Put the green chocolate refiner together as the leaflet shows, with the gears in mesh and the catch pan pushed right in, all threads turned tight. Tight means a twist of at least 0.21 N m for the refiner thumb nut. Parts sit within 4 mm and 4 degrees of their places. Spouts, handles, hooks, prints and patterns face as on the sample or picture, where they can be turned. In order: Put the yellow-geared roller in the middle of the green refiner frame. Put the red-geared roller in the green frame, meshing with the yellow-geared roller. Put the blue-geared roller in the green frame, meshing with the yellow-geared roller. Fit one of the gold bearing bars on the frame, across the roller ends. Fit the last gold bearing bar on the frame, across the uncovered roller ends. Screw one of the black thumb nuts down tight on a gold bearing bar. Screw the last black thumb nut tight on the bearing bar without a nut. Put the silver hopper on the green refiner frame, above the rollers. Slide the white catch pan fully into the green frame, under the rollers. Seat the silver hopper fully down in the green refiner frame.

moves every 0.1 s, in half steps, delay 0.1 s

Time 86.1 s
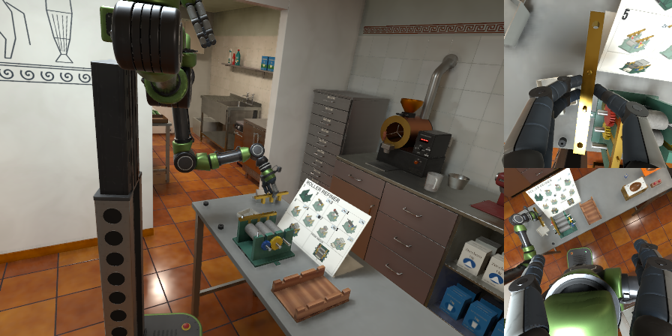C520 R467493471543590506513501401126t500425646i512574647m488574647e454498384 L539659598529594519553500415012t500514644i512486647m488485646e430620584

L470456370
L472462370498504501500
L479470367
L486478367497504499500
L496490365499504498500
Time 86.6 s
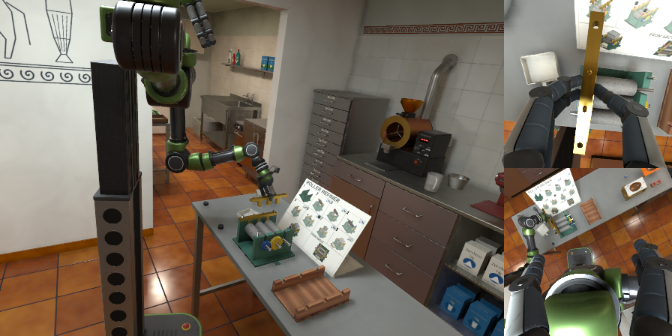C520 R467493471543590507513501401126t500425646i512574647m488574647e455498384 L534652572529594518552501414012t500514644i512486647m488485646e425620582

L505502366499504498500
L517518370500504500500
L527532380498504501500
L530544400
L526550425
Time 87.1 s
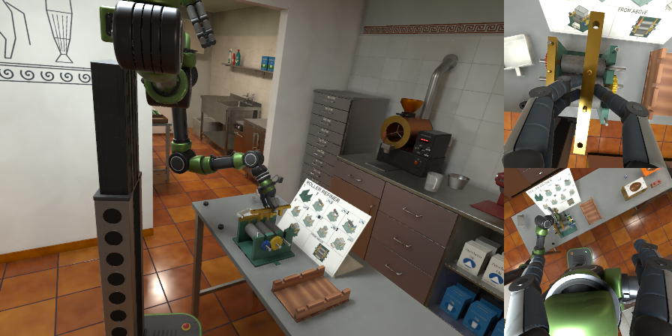C520 R467493471543590507513501401126t500425646i512574647m488574647e455498384 L536654545529594518549501413012t500514644i512486647m488485646e432619580

L515548454499502498500
L507540478
L502526493
hold
hold
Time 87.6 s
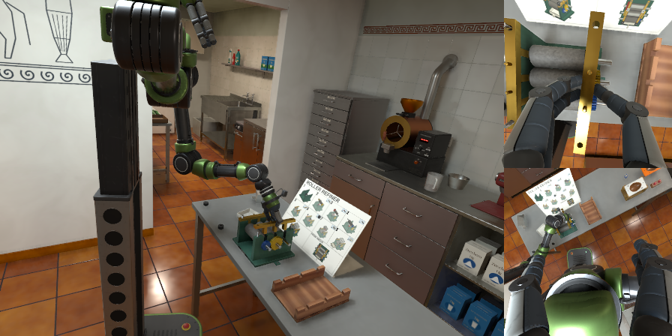C520 R467493471543590507513501401126t500425646i512574647m488574647e454497384 L540663534530594517549501413012t500514644i512486647m488485646e436619577

hold
hold
hold
L496496501501498502500t500472485m500527485
L498496501503496503500
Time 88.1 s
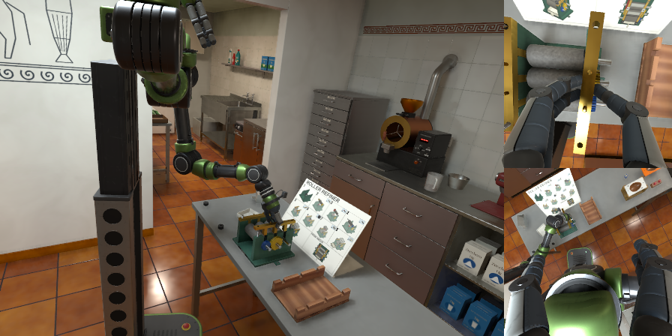C520 R467493471543590507513501401126t500425646i512574647m488574647e455498384 L540664534530594517548500412012t500514644i512486647m488485646e437619577

L500498500506494504500
L502498499508494504500
L501502502506494504500
L499506503505496502500
L499510503
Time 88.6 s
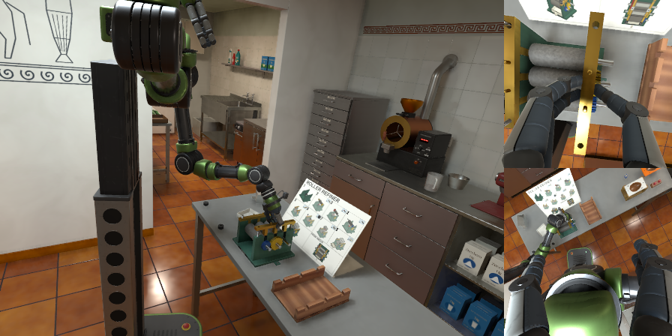C520 R467493471543590507513501401126t500425646i512574647m488574647e454498384 L541664534527594521551505414012t500514644i512486647m488486646e439618575

L498510501
L496510501
L496510501
L496510501
L496510501
